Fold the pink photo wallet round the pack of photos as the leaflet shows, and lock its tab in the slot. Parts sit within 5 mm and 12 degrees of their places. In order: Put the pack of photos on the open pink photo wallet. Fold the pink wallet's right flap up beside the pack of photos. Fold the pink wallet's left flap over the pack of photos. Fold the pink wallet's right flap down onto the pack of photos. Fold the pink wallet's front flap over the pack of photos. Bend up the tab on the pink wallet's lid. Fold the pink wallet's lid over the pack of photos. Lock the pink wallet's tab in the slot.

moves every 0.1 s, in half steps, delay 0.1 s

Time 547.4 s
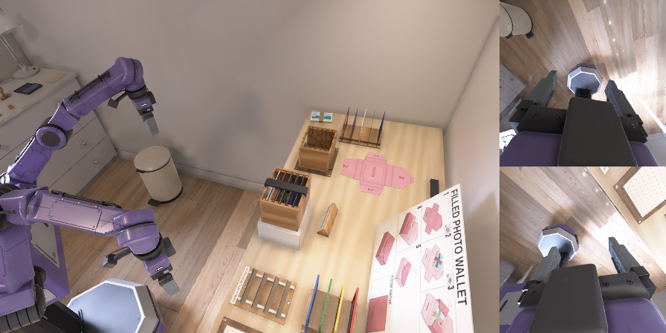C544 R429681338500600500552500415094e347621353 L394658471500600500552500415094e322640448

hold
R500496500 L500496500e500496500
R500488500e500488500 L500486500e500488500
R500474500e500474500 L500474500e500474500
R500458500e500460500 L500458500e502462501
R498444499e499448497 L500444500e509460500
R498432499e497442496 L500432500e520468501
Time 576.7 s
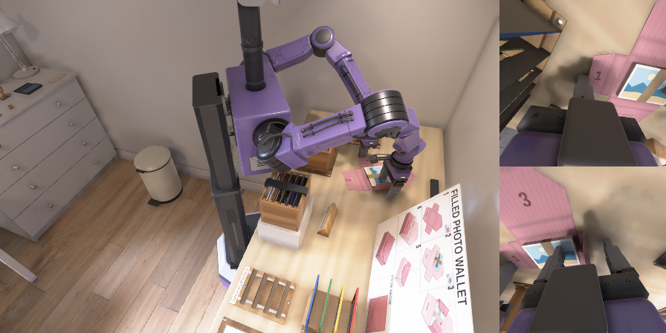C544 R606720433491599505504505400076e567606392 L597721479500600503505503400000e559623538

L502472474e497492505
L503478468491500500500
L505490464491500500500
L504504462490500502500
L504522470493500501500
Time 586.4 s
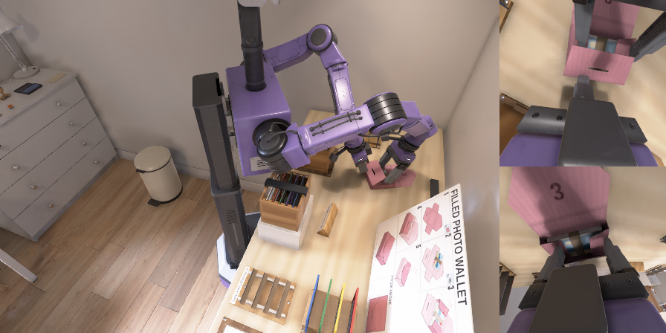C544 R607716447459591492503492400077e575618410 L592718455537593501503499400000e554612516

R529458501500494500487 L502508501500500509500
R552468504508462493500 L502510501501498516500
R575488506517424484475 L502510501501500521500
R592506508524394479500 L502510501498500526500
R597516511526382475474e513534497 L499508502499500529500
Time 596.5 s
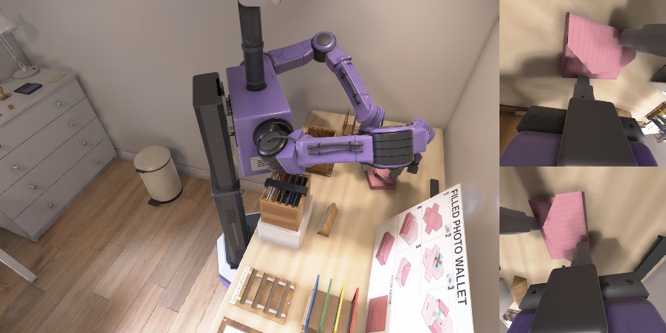C544 R613715441489599507599511501000e571621382 L592717455501595469501469405000e560629541

R503506499
hold
hold
hold
hold
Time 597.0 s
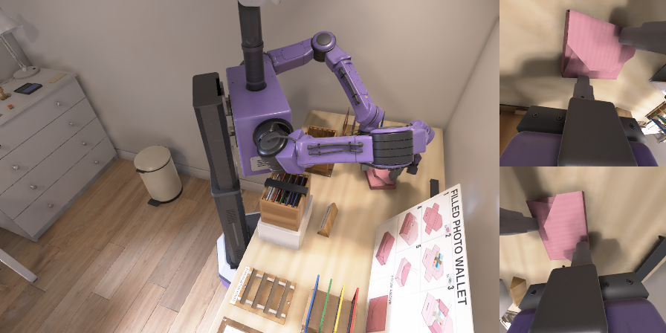C544 R613716441489599507599511502000e571621381 L592717455501595469501469405000e560629541

hold
L496510500
hold
hold
hold
hold
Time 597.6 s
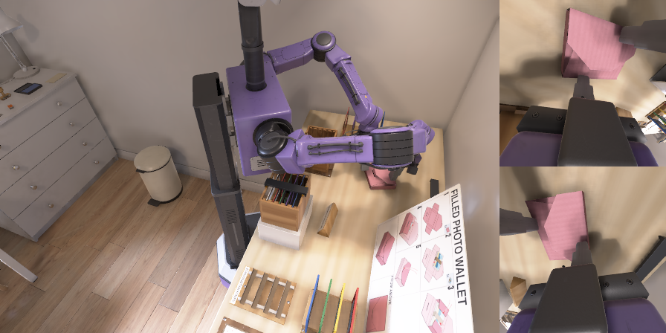C544 R613716441489599507599511502000e571621381 L592717455501595469501469405000e560629541

hold
L497510501
R502504501 Le502510501
R502506501
R502508501 L497510501
R502508501
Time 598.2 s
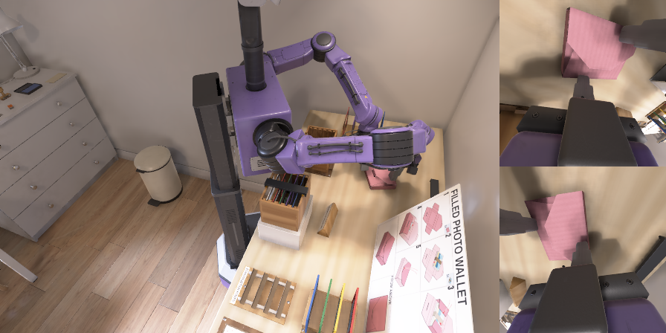C544 R613716441489599507599511502000e571622382 L591717455501595469501469405000e560630542

hold
hold
hold
hold
hold
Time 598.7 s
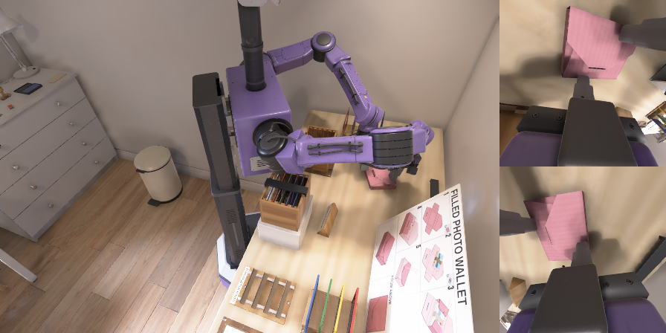C544 R613716441489599507599511502000e571622382 L591717455501595469501469405000e560630542

L502510501
L504510500
hold
hold
R500510500
R500514500
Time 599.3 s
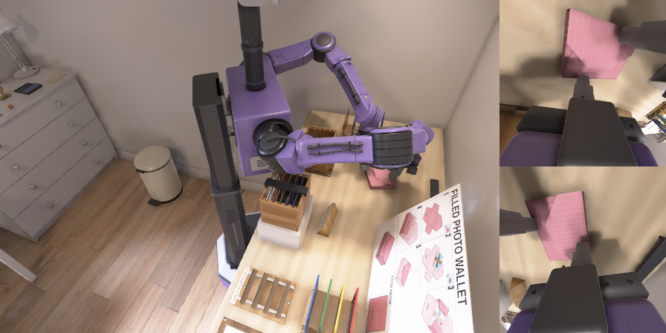C544 R613716441489599507599510502000e571622382 L592717455501595469501469405000e561630542

R500516500
R502518501
hold
hold
R502512501
R500504500
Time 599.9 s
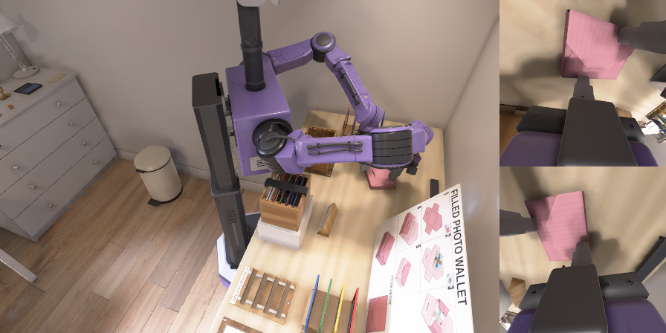C544 R613717441490599507599510502000e571622382 L592717455501595469501469405000e561630541

R500494500
R500484500
R502484501
R502488501
hold
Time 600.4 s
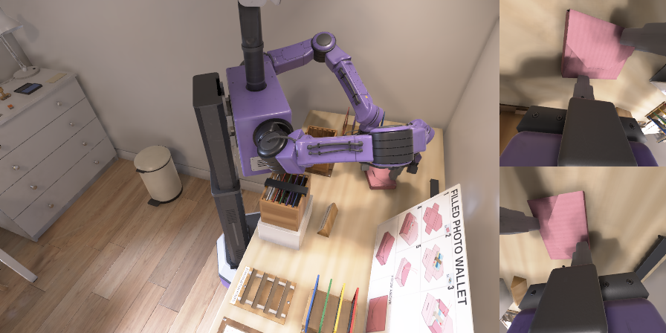C544 R613715441489599507599511502000e571620382 L592717455501595469501469405000e560630542

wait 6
R501500498
hold
hold
hold
R490468484497504496500 L497498501
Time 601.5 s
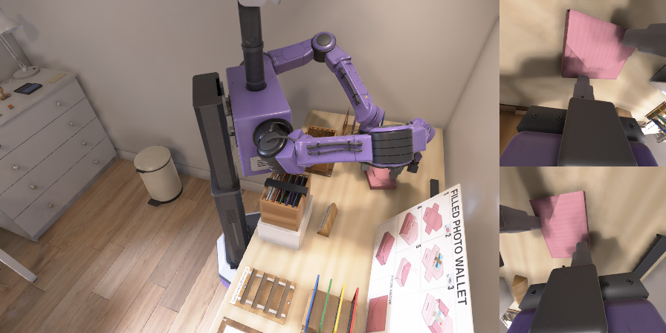C544 R613714441489599507599511502000e570620381 L592717455501595469501469405000e560630542

R479434467493506492524e462456461 L497486501
R460414442490506488500 L497476501
R445416427490506488540 L499464502502500501500
R443434422490506488536 L509444518513502500500e492466498
R447450431491506491500 L523426539525504499524e489452490
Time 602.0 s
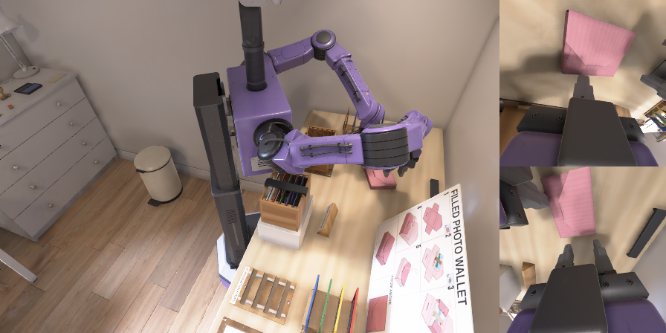C544 R605700430497600502600503497060e559611369 L592712456500596471501471404000e560627542

R465472453494504495500 L542418564536506500500e486446488
L551426582538506501540e488454489
L553442587538506501536e489466490
L547458580531504500500
R500500500 L532476556522504500500
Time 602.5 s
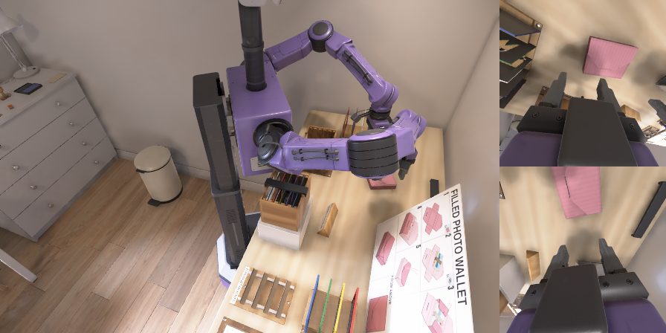C544 R601696424500600500600500495060e553609364 L601698471499600494497494400060e557618540

hold
hold
hold
hold
hold
hold
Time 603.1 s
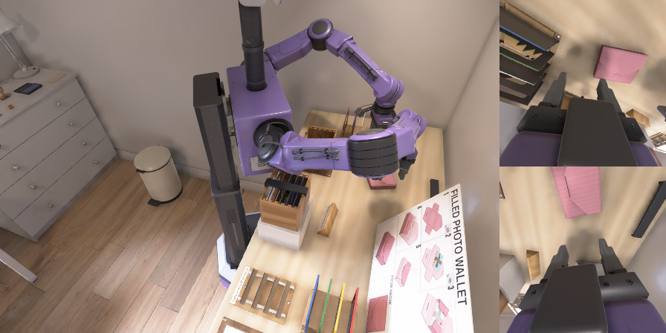C544 R601696424500600500600500495060e553609364 L603696474499600500496500400060e557617540

hold
hold
R498500499 L498500499
R498498499 L496500500
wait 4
R503512513500500500485
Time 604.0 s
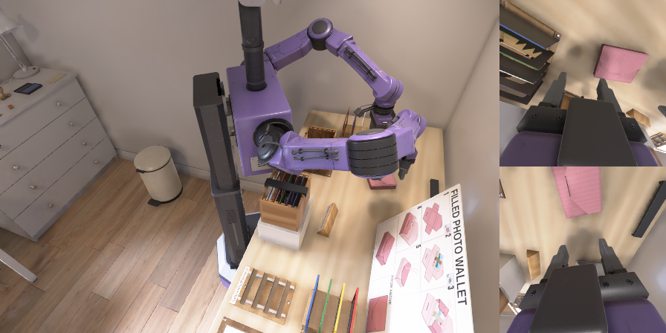C544 R601696424500600500600500495060e553608364 L603696474499600500496500400060e557617540

R505522525500500500470
R507536539
R509542549500500500485
R511548555e545516548
R511552557501498498485
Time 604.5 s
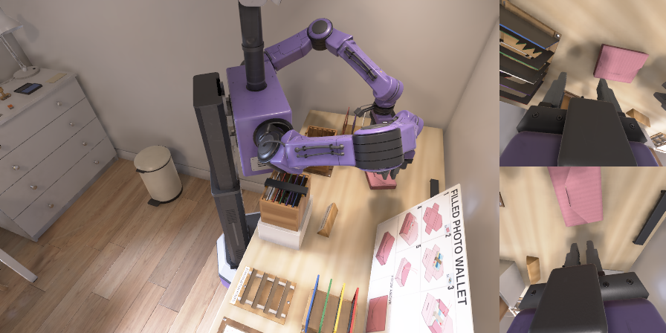C544 R602702430499600499600501495015e560609371 L603696474499600500496500400060e557616540

R511554555
R510554552
R508548542
R504542531
R503534517
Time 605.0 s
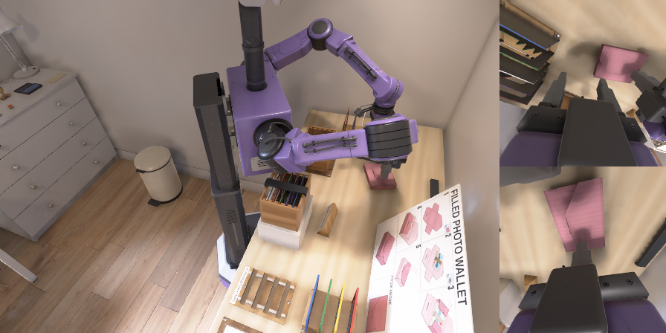C544 R604712441500600499600500496000e568613381 L603696474499600500496500400060e557617540

R501526507
R501520503
R502514501
R500512500
R501514498
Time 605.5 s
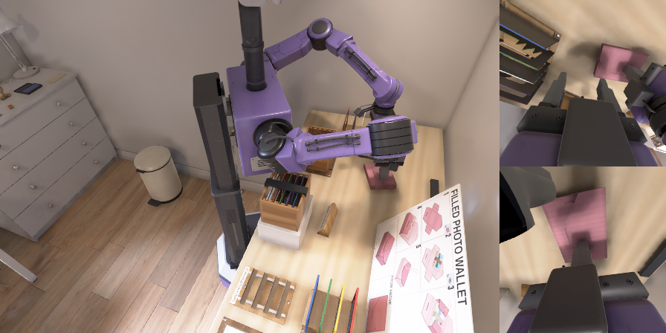C544 R605717442500600500600500496000e569615383 L603696474499600500496500400060e557617540

hold
hold
hold
R501506498
R501498498
R501486498e496498491 L503500499
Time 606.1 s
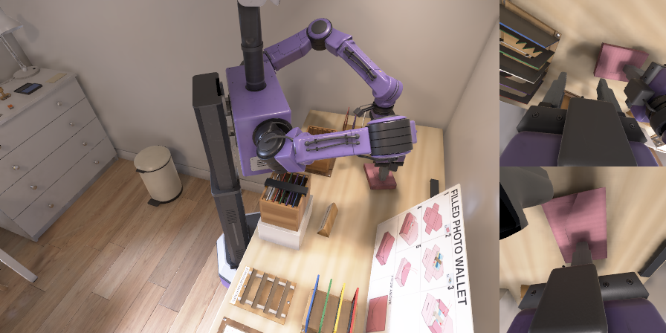C544 R605717442500600500600500496000e569615383 L603696474499600500496500400060e557617540

R500470496500500500510
R495446479
R490428457500500500535
R484420434
R481422421500500500525e435478420
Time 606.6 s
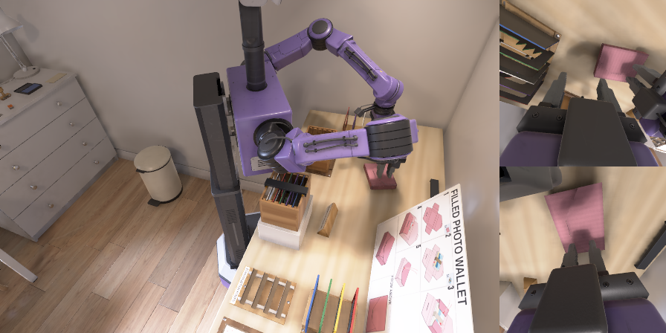C544 R604708438500600500600500496035e563611375 L603696474499600500496500400060e557616540

R481434421e436488423
R484446429e444498434
R489466454499500502500
R494484477
hold
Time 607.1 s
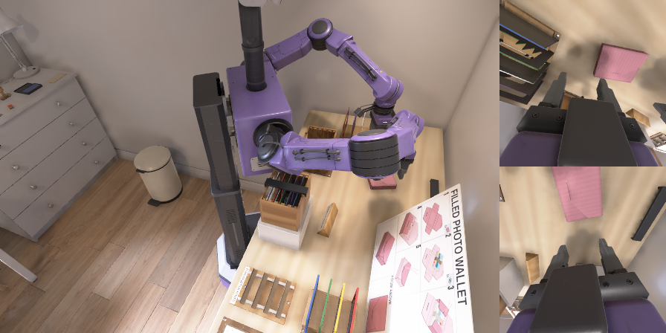C544 R601696425501600501600500496060e553609363 L603696474499600500496500400060e557616540

hold
hold
hold
hold
hold
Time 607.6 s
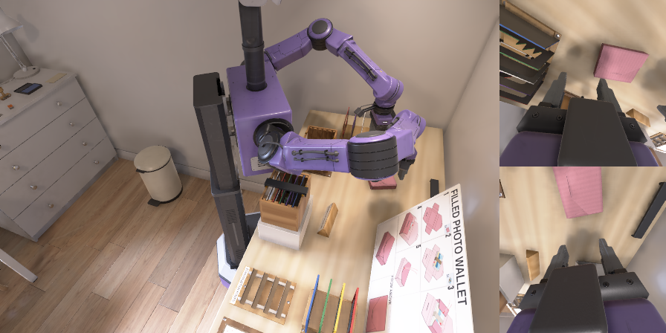C544 R601696424500600500600500496060e553609363 L603696474499600500496500400060e557616540

hold
hold
hold
hold
hold
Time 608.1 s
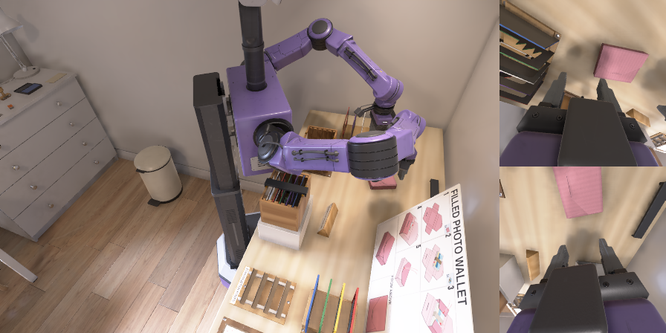C544 R601696424500600500600500496060e553609363 L603696474499600500496500400060e557616540

done
